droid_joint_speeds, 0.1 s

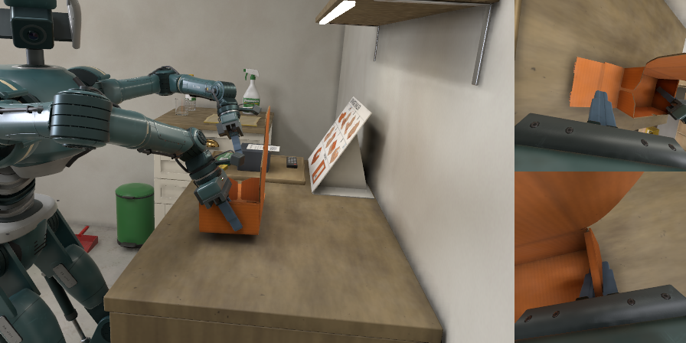R joints 103 32 -113 107 -118 65 -97, 540 -114 49, 54 0 -84, 1 -100 0, 9. L joints 103 64 -101 106 -78 58 -138, 504 224 117, 32 -42 -85, -4 -90 43, 0. Torso joints 367. Base. Camera 640 -1056 449, -6 96 -28, 100 8 5

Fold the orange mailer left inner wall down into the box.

[0.18, 0.03, 0.12, 0.02, 0.25, 0.13, -0.14, 0.96, -0.32, 0.20, 0.16, -0.55, 0.84, 0.14, -0.68, 1.00, 0.000, 0.000, 0.000, 0.00]
